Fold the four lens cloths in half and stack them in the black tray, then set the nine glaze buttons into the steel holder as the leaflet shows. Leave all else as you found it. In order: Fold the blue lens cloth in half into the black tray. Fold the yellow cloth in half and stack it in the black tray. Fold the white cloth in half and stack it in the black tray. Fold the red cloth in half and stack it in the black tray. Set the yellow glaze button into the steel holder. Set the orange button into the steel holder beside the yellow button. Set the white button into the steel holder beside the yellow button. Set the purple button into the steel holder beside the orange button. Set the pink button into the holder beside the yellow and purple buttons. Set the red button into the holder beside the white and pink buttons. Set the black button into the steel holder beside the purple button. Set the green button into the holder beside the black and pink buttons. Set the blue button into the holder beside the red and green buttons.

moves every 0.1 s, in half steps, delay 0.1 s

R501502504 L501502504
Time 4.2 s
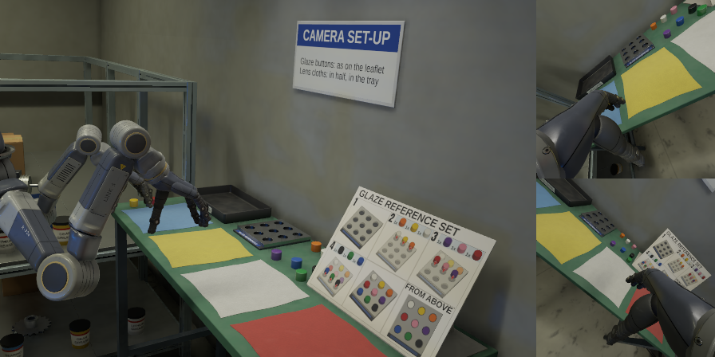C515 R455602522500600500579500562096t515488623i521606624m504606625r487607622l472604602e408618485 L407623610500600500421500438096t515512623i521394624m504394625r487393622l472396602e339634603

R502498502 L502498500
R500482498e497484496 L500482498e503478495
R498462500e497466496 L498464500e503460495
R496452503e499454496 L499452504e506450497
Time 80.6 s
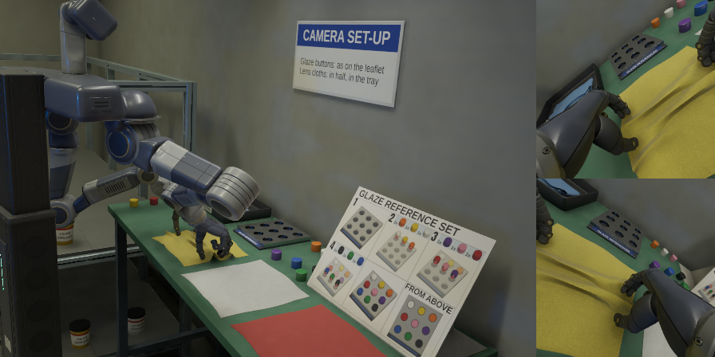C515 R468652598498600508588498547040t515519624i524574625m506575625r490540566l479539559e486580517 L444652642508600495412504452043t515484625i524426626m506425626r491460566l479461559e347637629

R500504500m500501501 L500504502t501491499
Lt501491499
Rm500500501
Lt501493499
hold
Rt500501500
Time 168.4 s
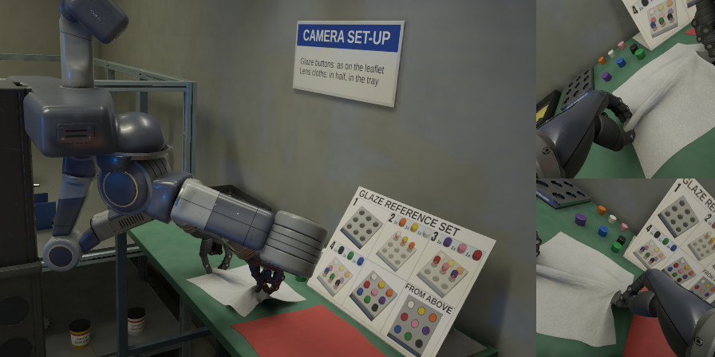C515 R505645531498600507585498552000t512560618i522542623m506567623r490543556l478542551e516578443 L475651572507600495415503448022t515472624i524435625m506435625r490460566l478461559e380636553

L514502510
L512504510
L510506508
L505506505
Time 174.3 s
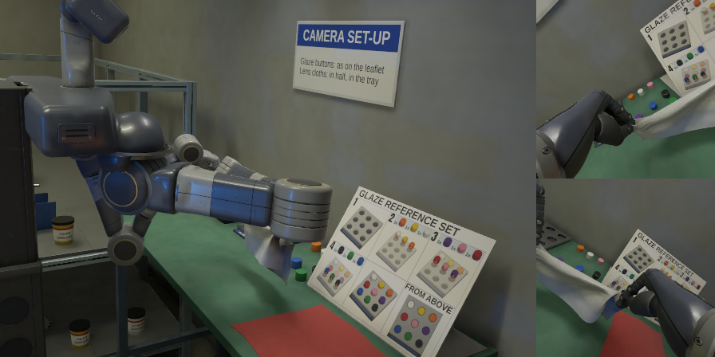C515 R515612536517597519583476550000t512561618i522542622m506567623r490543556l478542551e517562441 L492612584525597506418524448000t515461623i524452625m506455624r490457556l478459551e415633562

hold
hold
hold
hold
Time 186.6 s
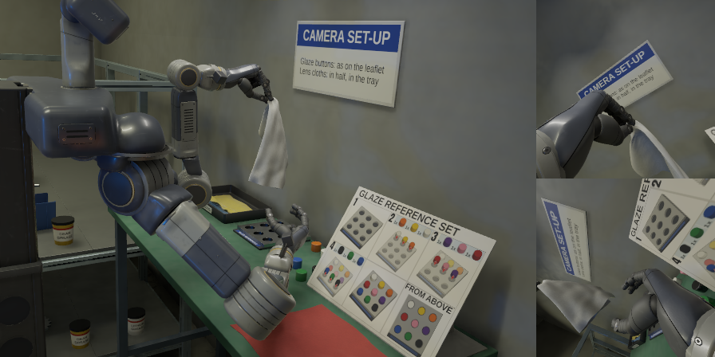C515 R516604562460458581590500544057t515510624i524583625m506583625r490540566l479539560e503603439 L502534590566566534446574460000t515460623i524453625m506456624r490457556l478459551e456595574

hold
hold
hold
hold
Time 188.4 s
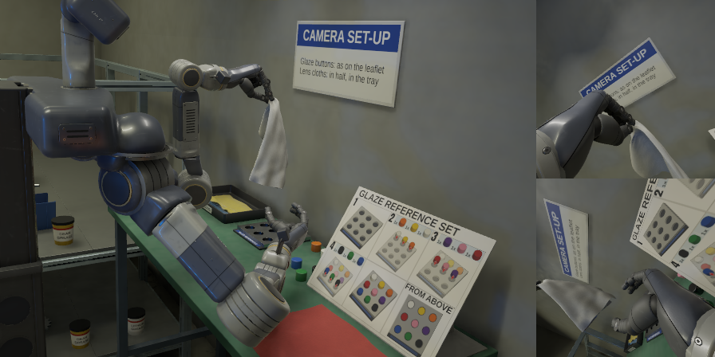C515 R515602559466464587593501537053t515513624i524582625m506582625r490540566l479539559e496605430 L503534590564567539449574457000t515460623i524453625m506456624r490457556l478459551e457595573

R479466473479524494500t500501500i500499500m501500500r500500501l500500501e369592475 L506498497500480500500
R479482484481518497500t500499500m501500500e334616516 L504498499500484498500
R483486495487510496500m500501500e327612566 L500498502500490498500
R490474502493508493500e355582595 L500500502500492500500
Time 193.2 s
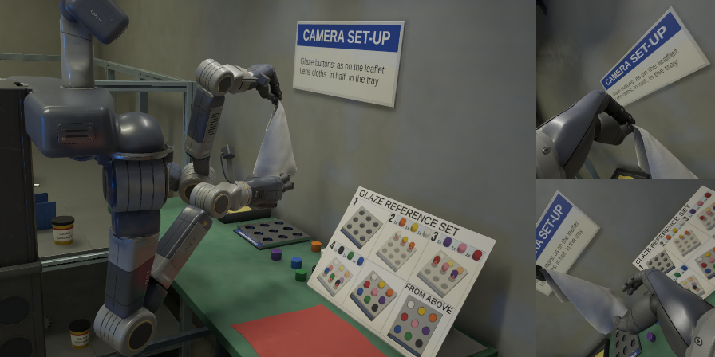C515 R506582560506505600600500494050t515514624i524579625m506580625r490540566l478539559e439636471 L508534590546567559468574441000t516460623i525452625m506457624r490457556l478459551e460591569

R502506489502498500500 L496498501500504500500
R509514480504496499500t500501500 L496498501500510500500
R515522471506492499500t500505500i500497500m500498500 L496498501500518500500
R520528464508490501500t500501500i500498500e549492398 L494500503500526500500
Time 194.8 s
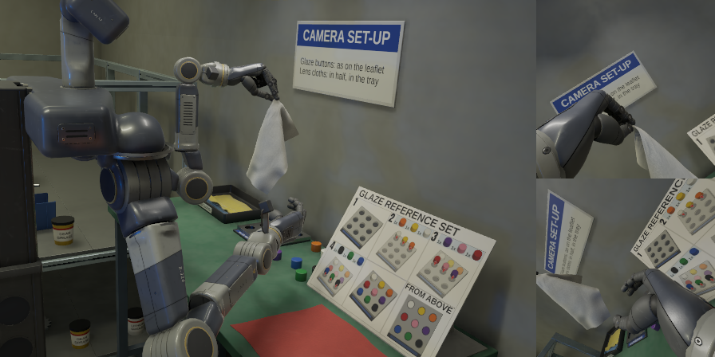C515 R514597554471481594596500529046t515516625i524578625m506578625r490540566l478539559e478617427 L507534592573568511435573480000t516459623i524453625m506456624r490457556l478459551e455594579

R506504509502484500500 L495500507500532500500
R504500513500484498500t500501500 L495500507500532502500
R501500516498482498500m500499500 L495498507500534502500
R499500518498482498500m500500501 L495498507500534500500
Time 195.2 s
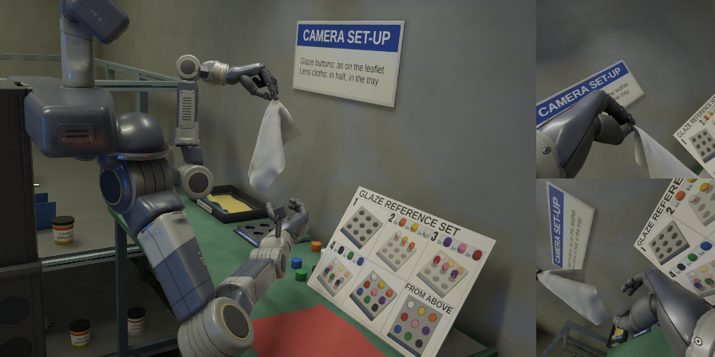C515 R515598556460481589591499541045t515517625i524577625m506578625r490540566l478539559e492606426 L506534593572569493431572497000t515459623i524453625m506456624r490457556l478459551e455592583

R500502520498482498500m500499500 L497500507498532500500
R500500522498482498500t500501500 L497498507498532500500
R498500525498484498500i500499500m500499500 L497498507500532500500
R495500527498484498500 L497498507500532500500
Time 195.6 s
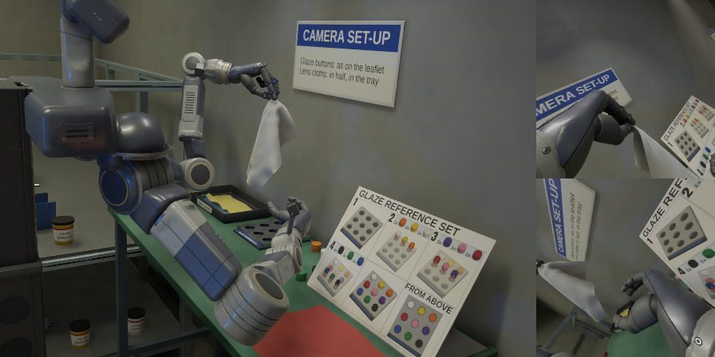C515 R515598561447483583585499553044t515517625i524577625m506577625r490540566l478539559e504596432 L506534594568569475432572514000t515459623i524453625m506455624r490457556l478459551e455588587

R495500529498482498500i500499500m500499500 L497500507500532500500
R495500529498482498500t500501500 L497498505500532500500e489484530
R493500530496484499500i500499500 L497498505500530500500e483488540
R493498528498486498500 L497498507500528500500e482490536
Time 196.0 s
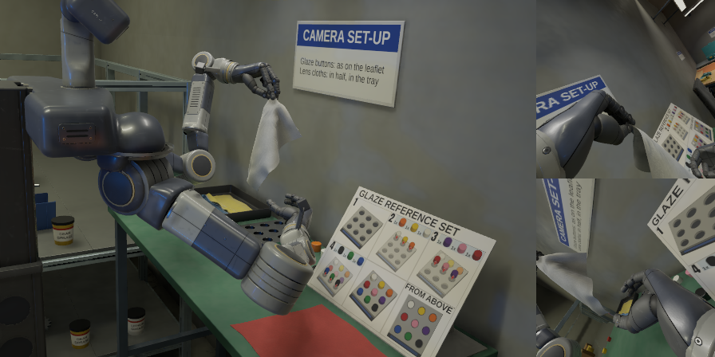C515 R514599567437485576577500564043t515518625i524576625m506576625r490540566l478539559e512587440 L506534595560569460437572530000t515459623i524453625m506455625r490457556l478459551e453585593

R494498521498488498500 L497498505498522500500m497519486
R497498515498492498500 L496498503498516500500e491490518
R497498507500496500500 L498500498500508500500
hold
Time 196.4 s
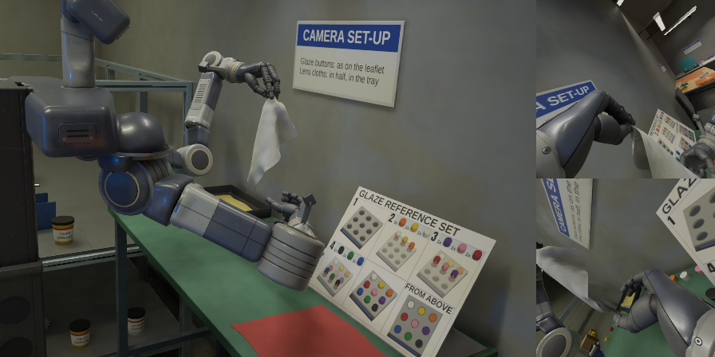C515 R513599571431486571571500570042t515518625i524575625m506576625r490540566l478539559e515583445 L506534596553569451442572538000t515459623i524453625m506455625r490457556l478459551e451583597

hold
hold
hold
hold
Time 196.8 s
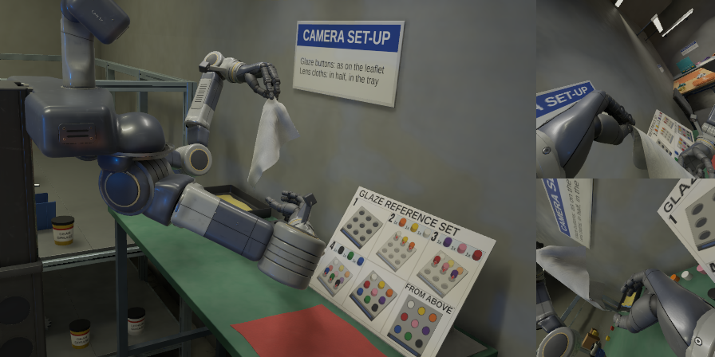C515 R513599571431486571571500570042t515518625i524575625m506576625r490540566l478539559e515584445 L506534595553569451442572538000t515459623i524453625m506455625r490457556l478459551e451583597

R498500498
hold
R498500498 L496498499
hold
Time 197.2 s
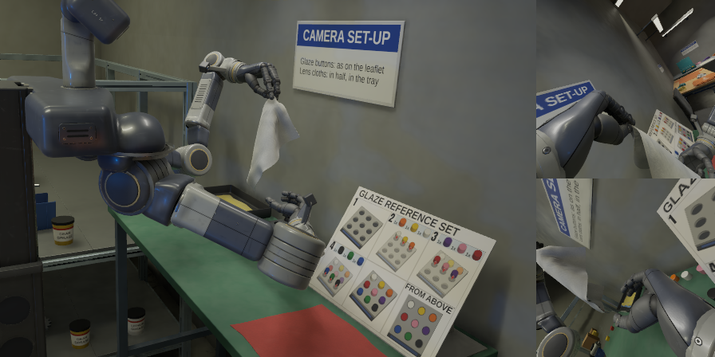C515 R513599571431486571571500570042t515518625i524575625m506576625r490540566l478539559e515584445 L506534595553569451442572538000t515459623i524453625m506455625r490457556l478459551e451583597

hold
hold
hold
hold
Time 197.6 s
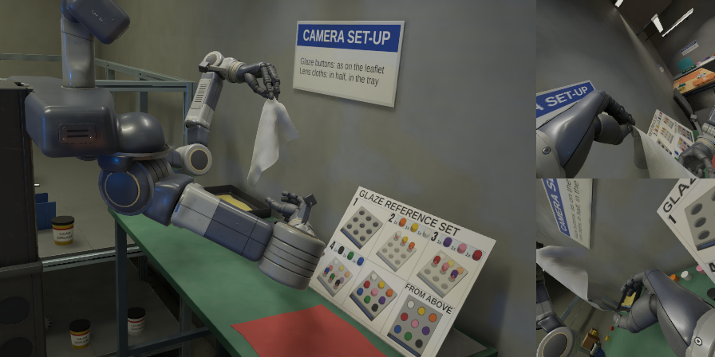C515 R513599571431486571571500570042t515518625i524575625m506576625r490540566l478539559e515584445 L506534595553569451442572538000t515459623i524453625m506455625r490457556l478459551e451583597

hold
hold
hold
hold
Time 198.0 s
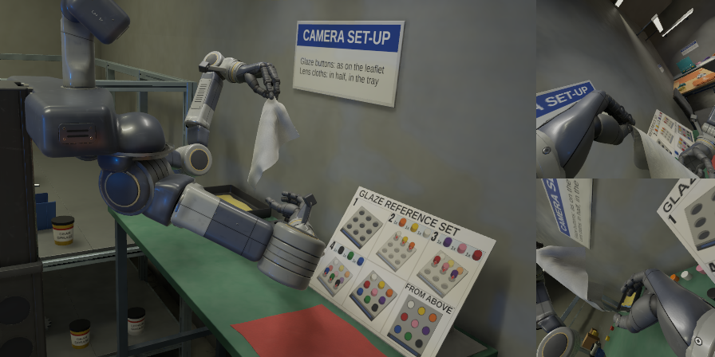C515 R513599571431486571571500570042t515518625i524575625m506576625r490540566l478539559e515584445 L506534595553569451442572538000t515459623i524453625m506455625r490457556l478459551e451583597

hold
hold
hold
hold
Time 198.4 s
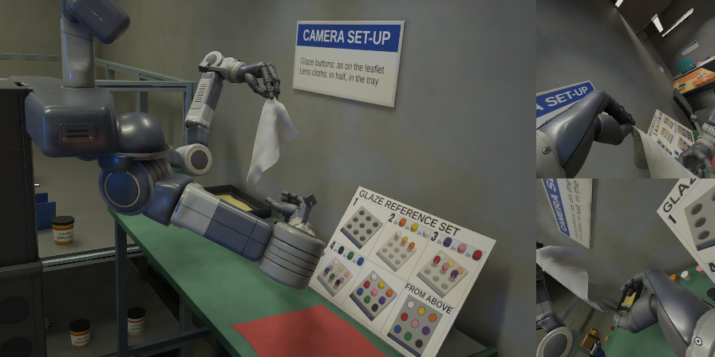C515 R513599571431486571571500570042t515518625i524575625m506576625r490540566l478539559e515584445 L506534595553569451442572538000t515459623i524453625m506455625r490457556l478459551e451583597

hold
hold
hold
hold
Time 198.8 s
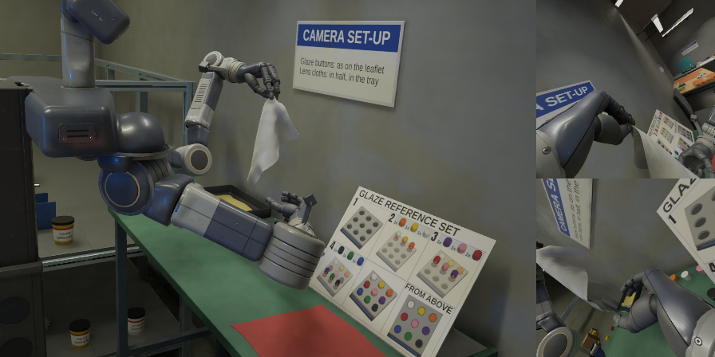C515 R513599571431486571571500570042t515518625i524575625m506576625r490540566l478539559e515584445 L506534595553569451442572538000t515459623i524453625m506455625r490457556l478459551e451583597

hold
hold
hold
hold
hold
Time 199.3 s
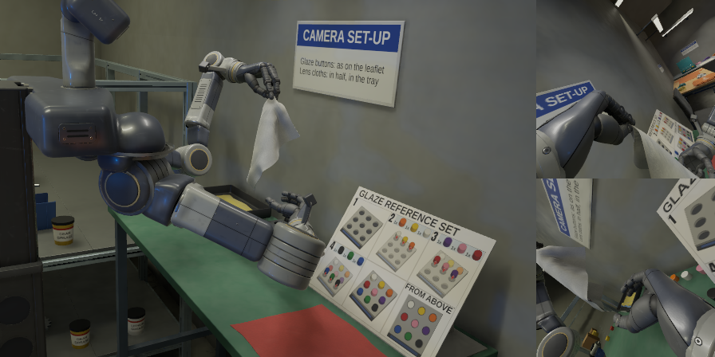C515 R513599571431486571571500570042t515518625i524575625m506576625r490540566l478539559e515584445 L506534595553569451442572538000t515459623i524453625m506455625r490457556l478459551e451583597

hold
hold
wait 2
R494500499502502502500
R488500502505504503500
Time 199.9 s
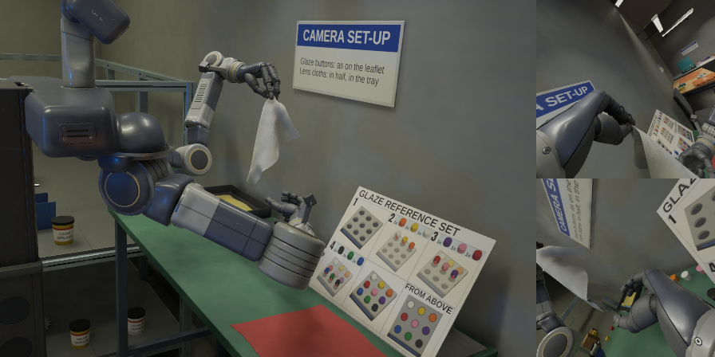C515 R513599571431485571572500570042t515518625i524575625m506576625r490540566l478539559e515585445 L506534595553569451442572538000t515459623i524453625m506455625r490457556l478459551e451583597

R479500506509508506500
R471500509512512510500
R466500516514514512500
R463498523514516512500
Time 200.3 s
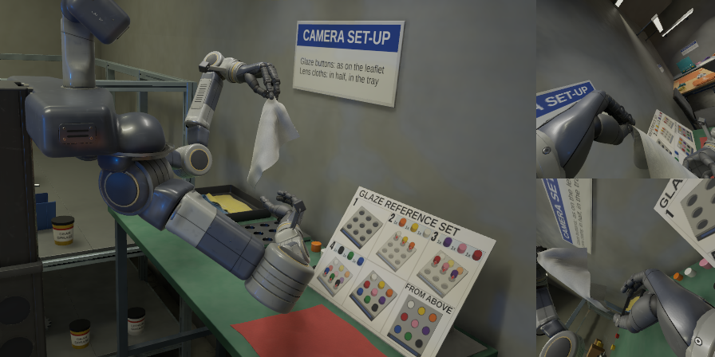C515 R508599574438475574577499564042t515518625i524575625m506576625r490540566l478539559e508598445 L506534595553569451442572538000t515459623i524453625m506455625r490457556l478459551e451583597

R463496531514516512500
R464494535514514512500
R464490539510510508500
R468486538
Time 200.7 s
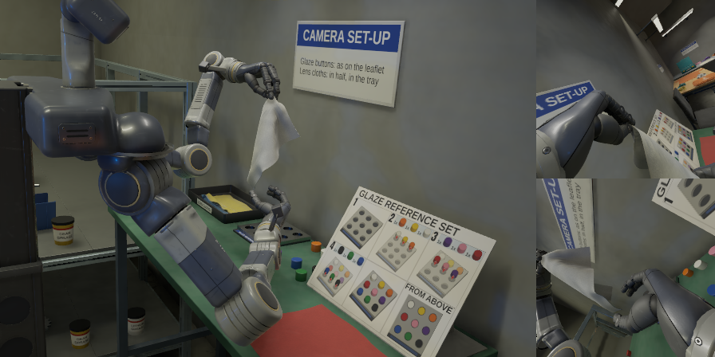C515 R501597582448463577583500556042t515518625i524575625m506576625r490540566l478539559e496616452 L506534595553569451442572538000t515459623i524453625m506455625r490457556l478459551e451583597

R475484531
R484488521
R490492510
hold
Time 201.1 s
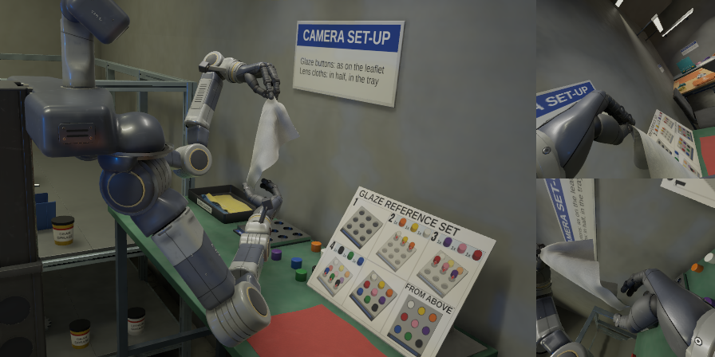C515 R497595587449463577583500555042t515518625i524575625m506576625r490540566l478539559e494619457 L506534595553569451442572538000t515459623i524453625m506455625r490457556l478459551e451583597

R498498498
hold
Rt500504500i500496500m500496500
R500498502t500505500i500495500m500495500
R499498506t500505500i500495500m500495500
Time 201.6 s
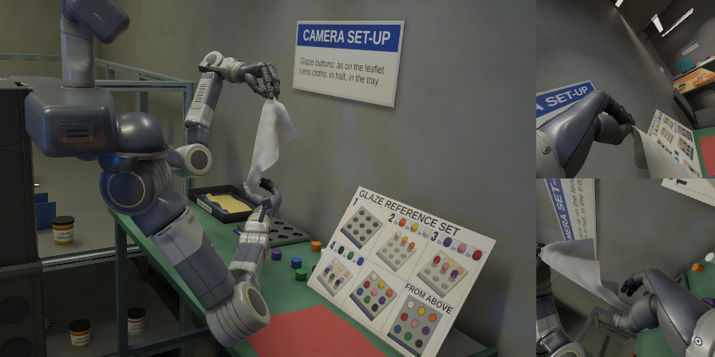C515 R497595587449463577583500555038t515520625i524573625m506574625r490540566l478539559e494619457 L506534595553569451442572538000t515459623i524453625m506455625r490457556l478459551e451583597

R499500506t500505500i500495500m500495500
R499500504t500505500i500495500m500495500
Rt500505500i500495500m500495500
Rt500505500i500495500m500495500
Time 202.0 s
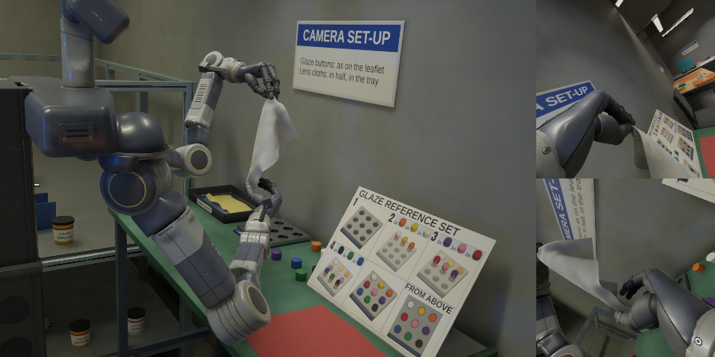C515 R498595589449463577583500555025t515526625i524567625m506567625r490540566l478539559e494619459 L506534595553569451442572538000t515459623i524453625m506455625r490457556l478459551e451583597

Rt500505500i500495500m500495500
Rt499505500i500495500m500495500
Rt499505500i500494500m500495500
Rt500505500i500494500m500495500
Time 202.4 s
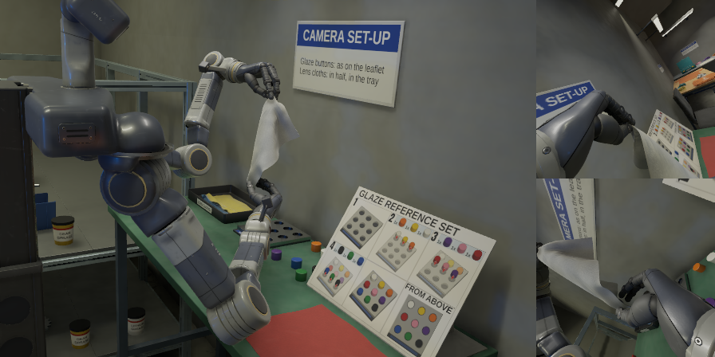C515 R498595589449463577583500555013t515532625i524560626m506561625r490540566l478539559e494619459 L506534595553569451442572538000t515459623i524453625m506455625r490457556l478459551e451583597

Rt500505500i500494500m500495500
Rt500505500i500494500m500495500
Rt500505500i500494500m500495500
Rt500506500i500494499m500495500
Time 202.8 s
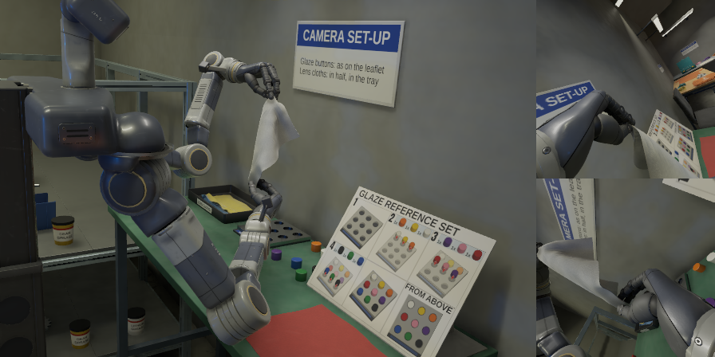C515 R498595589449463577583500555001t515538625i524553626m506555626r490540566l478539559e494619459 L506534595553569451442572538000t515459623i524453625m506455625r490457556l478459551e451583597

Rt500507499i500494498m500494499
Rt500508499m500494499
Rt501512496i498494498m500495497
Rt503529487i495486494m498487492r500501498l501500498
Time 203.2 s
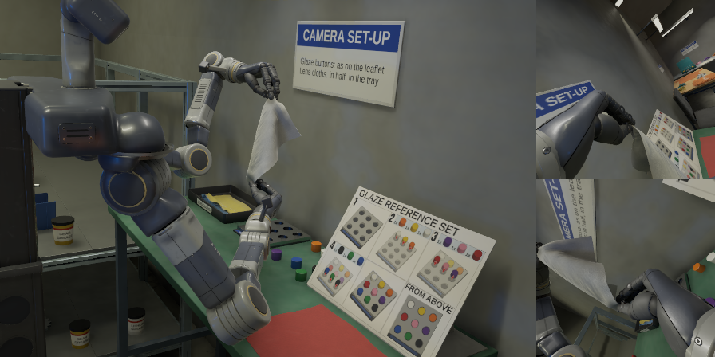C515 R498595589449463577583500555000t515539626i525551626m507552627r490540566l478539559e494619459 L506534595553569451442572538000t515459623i524453625m506455625r490457556l478459551e451583597

Rt506543474i492478489m497479486r500500497
Rt506547471i490477488m496477485r500500497l501501497
Rr500500497
Ri491477487r500500497l501500498
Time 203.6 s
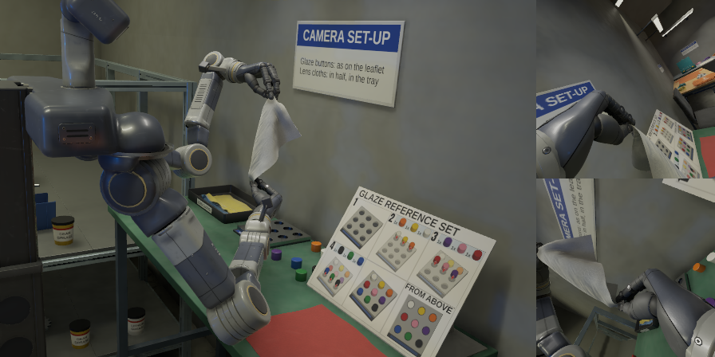C515 R498595589449463577583500555000t514542625i525550626m507551626r490540563l479540556e494619459 L506534595553569451442572538000t515459623i524453625m506455625r490457556l478459551e451583597

Rr500500497l500500498
Rr500500497l500500498
Rl500500498
Rr500501497l500501498
